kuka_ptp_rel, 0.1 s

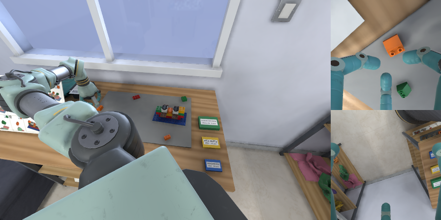R joints 113 35 -80 104 -116 136 114, 426 -153 382, 0 0 -100, 0 100 0, 142, tips 0 -82 147, 71 41 147, -71 41 147. L joints 95 124 -108 71 -114 90 -34, -3 771 69, 0 0 -100, 70 72 0, 32, tips 0 35 137, 16 -9 135, -16 -9 135. Torso joints 334. Base. Head 59 46. Camera 64 72 610, 35 60 -72, 86 -51 0

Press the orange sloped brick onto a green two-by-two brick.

L: GRIP(22.8)
L: SET_index({index_x -1.4, index_y 0.8, index_z 0.6})
L: SET_middle({middle_x 1.4, middle_y 0.8, middle_z 0.6})
